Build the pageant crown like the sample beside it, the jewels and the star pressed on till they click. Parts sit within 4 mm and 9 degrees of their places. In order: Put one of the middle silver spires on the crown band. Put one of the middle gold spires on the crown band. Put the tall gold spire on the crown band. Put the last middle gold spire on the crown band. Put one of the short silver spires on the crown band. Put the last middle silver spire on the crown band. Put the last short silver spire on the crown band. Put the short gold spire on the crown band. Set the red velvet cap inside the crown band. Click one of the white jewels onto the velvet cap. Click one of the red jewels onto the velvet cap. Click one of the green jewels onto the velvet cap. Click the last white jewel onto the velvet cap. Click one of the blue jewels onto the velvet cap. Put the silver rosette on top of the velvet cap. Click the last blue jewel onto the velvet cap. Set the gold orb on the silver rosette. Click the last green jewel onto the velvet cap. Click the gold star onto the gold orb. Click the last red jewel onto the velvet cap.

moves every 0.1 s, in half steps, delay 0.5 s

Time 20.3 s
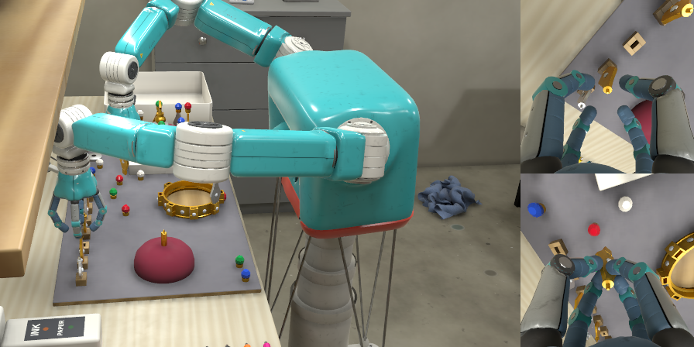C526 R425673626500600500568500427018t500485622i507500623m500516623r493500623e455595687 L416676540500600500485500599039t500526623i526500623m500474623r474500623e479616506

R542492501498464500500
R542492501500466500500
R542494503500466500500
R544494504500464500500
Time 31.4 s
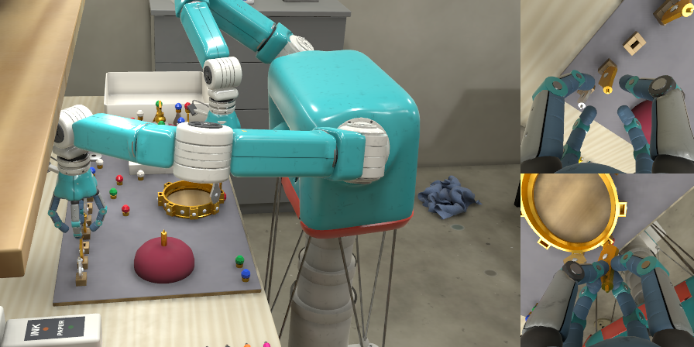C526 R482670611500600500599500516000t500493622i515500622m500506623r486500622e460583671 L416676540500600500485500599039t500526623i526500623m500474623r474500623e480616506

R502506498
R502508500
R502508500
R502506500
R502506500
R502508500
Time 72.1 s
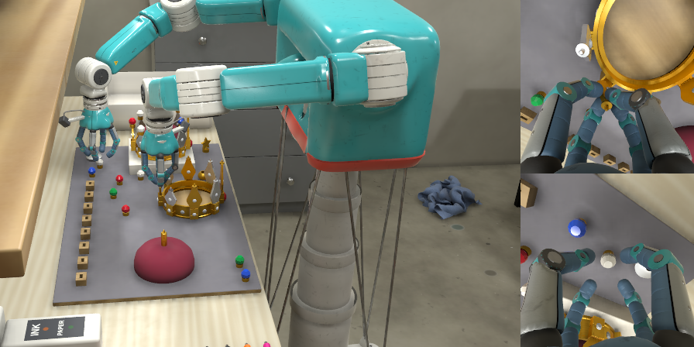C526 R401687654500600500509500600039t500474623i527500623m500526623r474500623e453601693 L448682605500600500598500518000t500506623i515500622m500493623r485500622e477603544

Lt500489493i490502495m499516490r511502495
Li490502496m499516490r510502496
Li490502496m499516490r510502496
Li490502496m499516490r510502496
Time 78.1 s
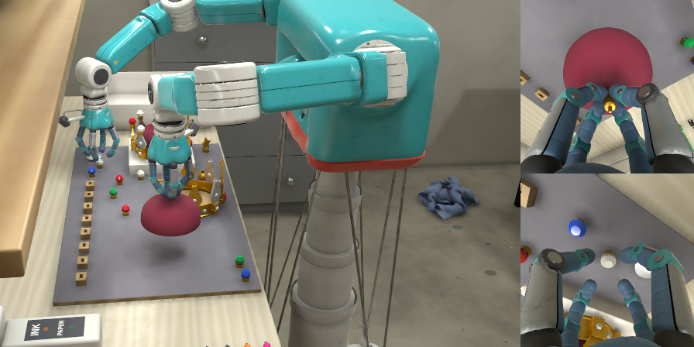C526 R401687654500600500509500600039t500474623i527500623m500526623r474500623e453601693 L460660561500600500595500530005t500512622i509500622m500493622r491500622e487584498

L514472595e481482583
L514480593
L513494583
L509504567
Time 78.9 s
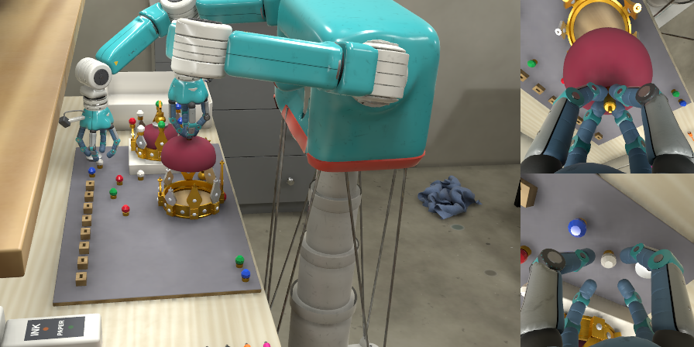C526 R401687654500600500509500600039t500474623i527500623m500526623r474500623e453601693 L465647602500600500595500530005t500512622i508500622m500493622r491500622e476579533

L502498500i468501472r532501472
Lt500476482i468501472r532501472
Li468502472r532502472
L500498502i468502472r532502472
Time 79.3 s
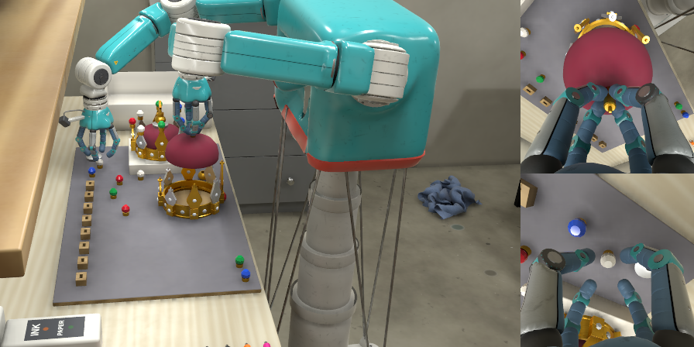C526 R401687654500600500509500600039t500474623i527500623m500526623r474500623e453601693 L466651608500600500595500530005t500512622i508500622m500493622r491500622e476581539

L500504502i468502472r532502472
L500526502i468502472r532502472
L500548502i468502472r532502472
L502562500i468502472r532502472
L502566500i468502472r532502472
L502562500i468502472r532502472
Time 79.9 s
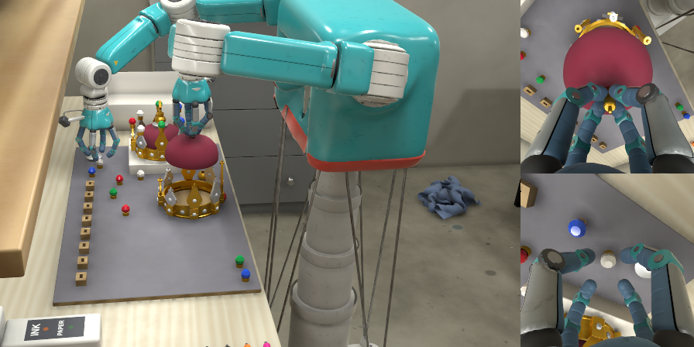C526 R401687654500600500509500600039t500474623i527500623m500526623r474500623e453601693 L466651609500600500595500530005t500512622i508500622m500493622r491500622e476581539

L502550500500500502500i468502472r532502472
L502528500i468502472r532502472
Li468502472r532502472
L502498500i468502472r532502472
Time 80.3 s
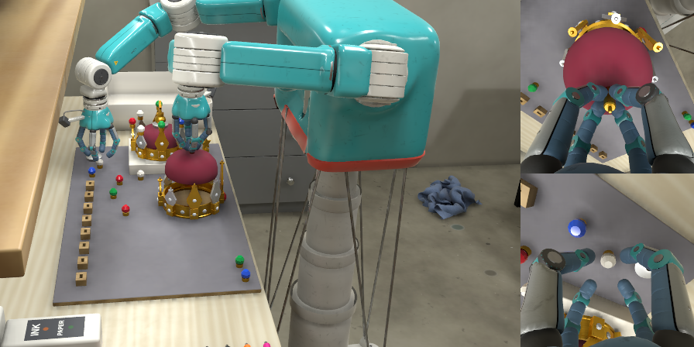C526 R401687654500600500509500600039t500474623i527500623m500526623r474500623e453601693 L465665609500600500595500530005t500512622i508500622m500493622r491500622e476590541

Li468502472r532502472
Li468503472r532502472
L502500500i468503472r532503472
L502502500i468503472r532503472
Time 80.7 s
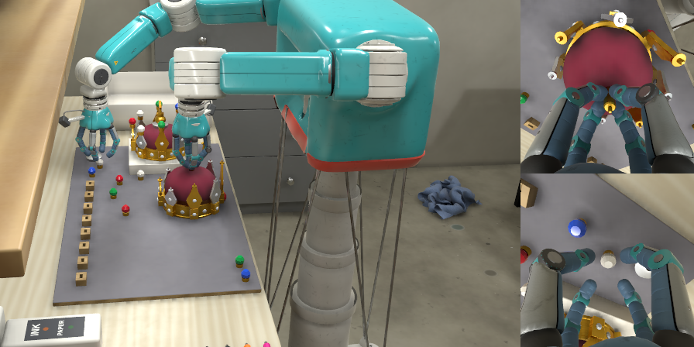C526 R401687654500600500509500600039t500474623i527500623m500526623r474500623e453601693 L465672609500600500595500530005t500512622i508500622m500493622r491500622e476594542

L502504500i468503472r532503472
L502506500i468503472m500530475r532503472
L502506500i468503472r532503472
L502506500i468503472r532503472
L502506500i468503472r532503472
L502506500i468503472r532503472
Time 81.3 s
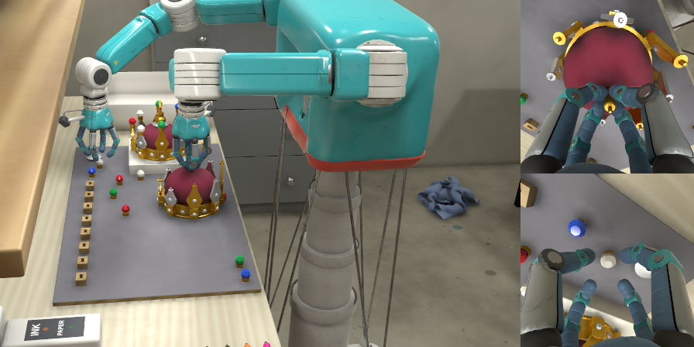C526 R401687654500600500509500600039t500474623i527500623m500526623r474500623e453601693 L465673609500600500595500530005t500512622i508500622m500493622r491500622e476594542

L502506500i468503472r532503472
L502508500i468503472r532503472
L502506500i468503472r532503472
L502506500i468503472m500529475r532503472
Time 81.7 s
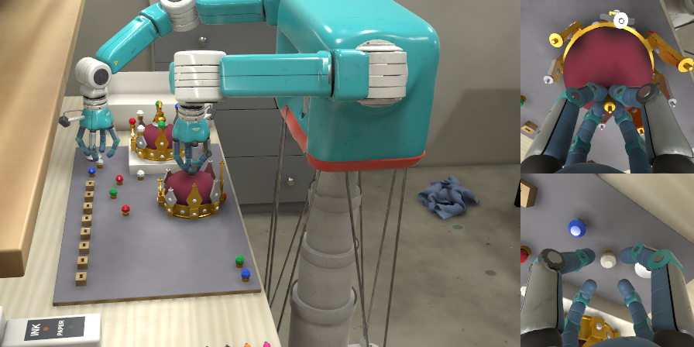C526 R401687654500600500509500600039t500474623i527500623m500526623r474500623e453601693 L466675609500600500595500530005t500512622i508500622m500493622r491500622e476596542

L502506500i468503472r532503472
L502496500t500476482i468503472r532503472
Li468503472r532503472
Li468503472r532503472
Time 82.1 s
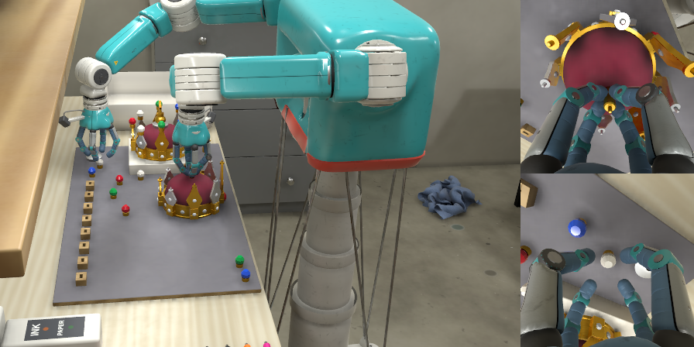C526 R401687654500600500509500600039t500474623i527500623m500526623r474500623e453601693 L466677609500600500595500530005t500512622i508500622m500493622r491500622e476597543

L502498500i468503472r532503472
Li468503472r532503472
Li468503473m500529476r532503472
Rt500501500m500498500r501500500 Lt500478485i470502476m500527479r530502476
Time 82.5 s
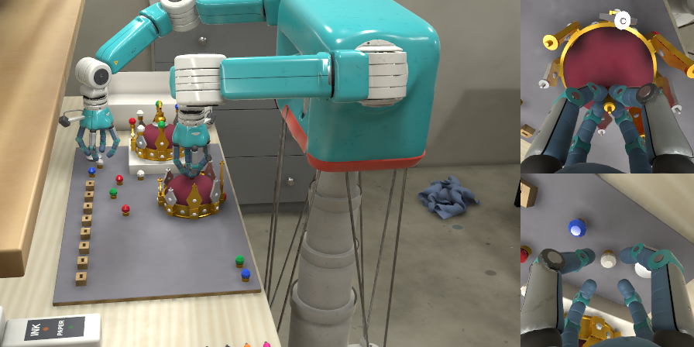C526 R401687654500600500509500600039t500474623i527500623m500526623r474500623e453601693 L465677609500600500595500530005t500512622i508500622m500493622r491500622e476597543

R502506502t500504500i496500500m500495500r504500500 Lt500489494i485502491m500513492r515502491
R502518502m500495500 L502496500t500501500i500500501m500499500r500500501
R502524502t500504500i496500500m500494500r505500500 Lt500502500i501500500m500499500r499500500
R500520502t500504500i496500500m500494499r505500500 Lt500503499i502500499m500498499r498500499
R502512500t500504500i496500500m500494499r505500500 Lt500503500i503500499m500497500r497500499
Rt500504500i496500500m500495500r505500500 Lt500510500i512500499m500487500r489500499
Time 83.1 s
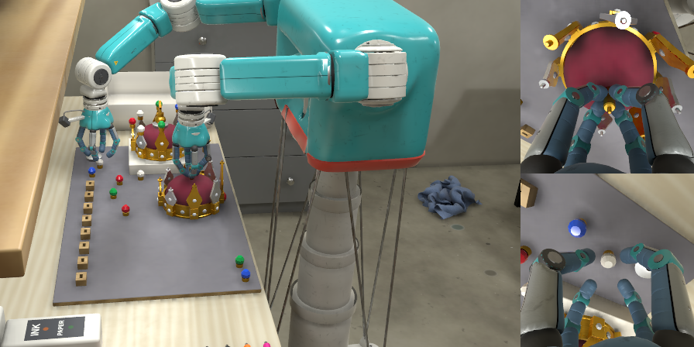C526 R401687654500600500509500600038t500475623i527500623m500525623r474500623e453601693 L465677609500600500595500530005t500512622i509500623m500493622r490500622e476597542

R502498500t500504500i496500500m500496500r505500500 L502482500t500511501i515500500m500484501r486500500
Rt500504500i496500500m500496500r505500500 L504462500t500508501
Rt500504500i496500500m500495500r505500500 L509448485500498500500i507500501r494500501
Rt500499500i496500500m500499500r505500500 L517444463500496500500
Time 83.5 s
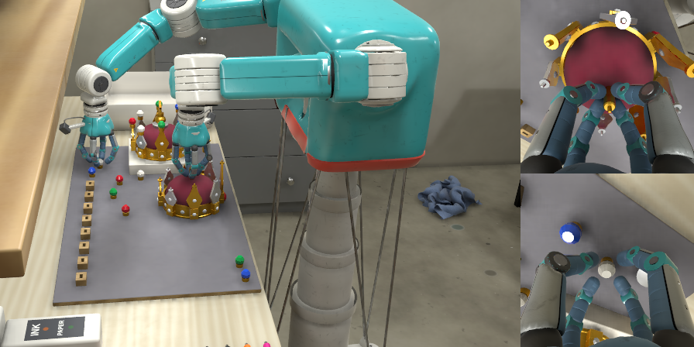C526 R401692655500600500509500600026t500480623i522500623m500519623r480500623e453605691 L465677609500600500595500530011t500515622i511500623m500490622r488500623e476597542

Rt500499500i496500500r500500499 L527460438500492500500
Ri495500500m500500499r500500499 L539484417500488500500
R506484497t500508496i490500495m500488494r512500494 L544504405500486500500
R513468493500498500500t500517491i479500487m500476486r525500486 L544516405500486500500
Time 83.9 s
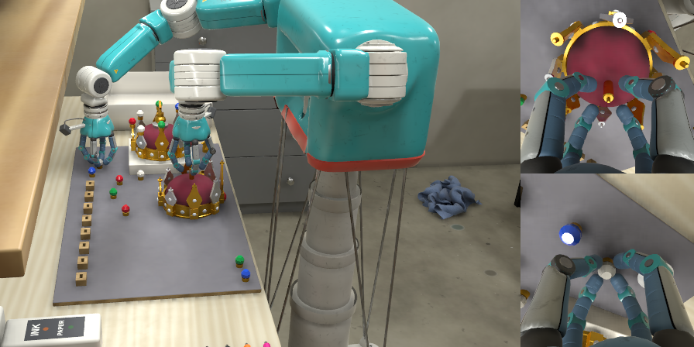C526 R401693655500600500509500600017t500484623i517500623m500515623r485500623e453605691 L466672608500600500595500531036t500526623i525500623m500476623r475500623e476595542

R532456481498488500500t500519489i475500482m500473482r529500481 L544524407500484498500
R555454462498476500500i476500483m500474483r527500482 L542530409500484498500
R570454452500468500500 L542532409498484500500
R574458450500464500500r527500482 L544534409498484500500
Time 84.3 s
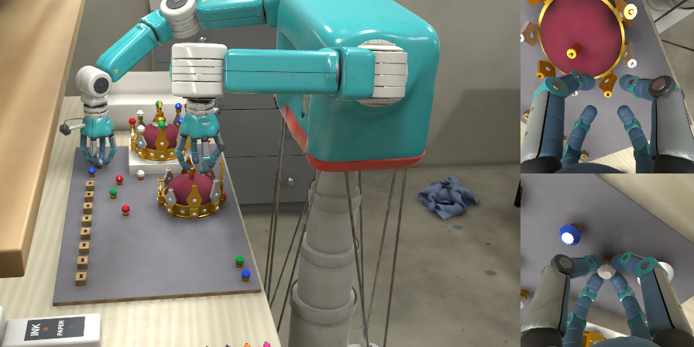C526 R401692654500600500509500600018t500483623i514500624m500514623r485500623e453605691 L472666593499600500593501537039t500526623i526500623m500474623r474500623e476588528

R572462452500464500500i477500484 L541534411500484500500
R570466454500464500500 L541534411500486500500
R570466452500464500500 L541534411500486500500e556508428
R568468451500464500500 L541532413500486500500
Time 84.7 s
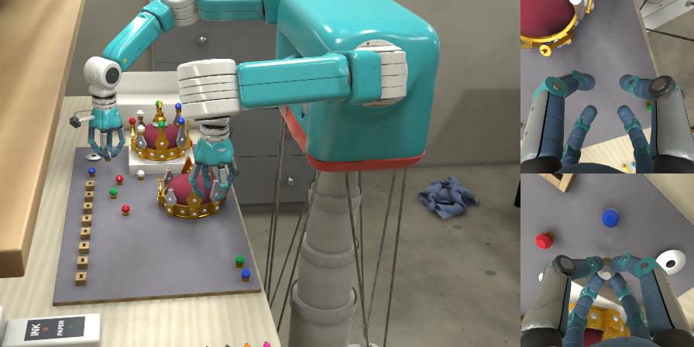C526 R409684648500600500496500600013t500486622i513500622m500512622r487500623e453598695 L482672573500600501588500548039t500526623i526500623m500474623r474500623e481589509

R570470452500464498500 L537528419500488500500
R574472450500464498500 L532524430500492500500
R570478452498468500500 L524518450500494500500
R564488457498474500500 L515514469
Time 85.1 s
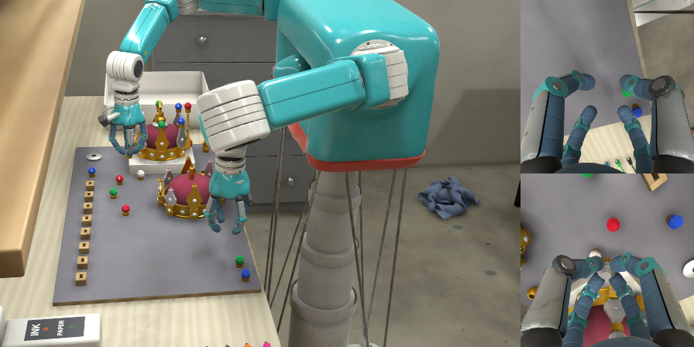C526 R425676637499600500469500595013t500486622i513500622m500512622r487500623e453591695 L491680553500600500582500558039t500526623i526500623m500474623r474500623e492593491

R549496468500484500500e493498467 L507508485
R532504479500492498500e496500474
R517506489
hold
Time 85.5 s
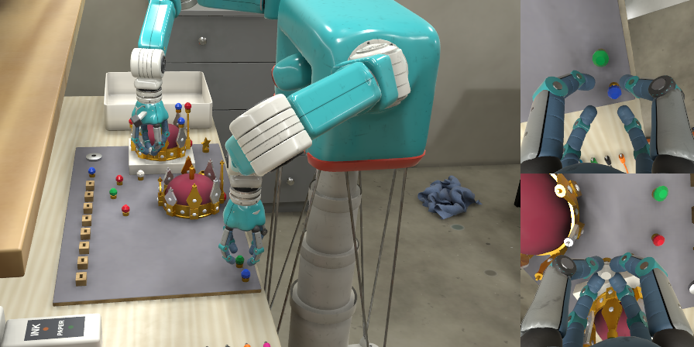C526 R440670626500600500444500583013t500486622i513500622m500512622r487500623e452587691 L498687536500600501577500564039t500526623i526500623m500474623r474500623e505594477

hold
hold
R498498506
R495502510500500502500
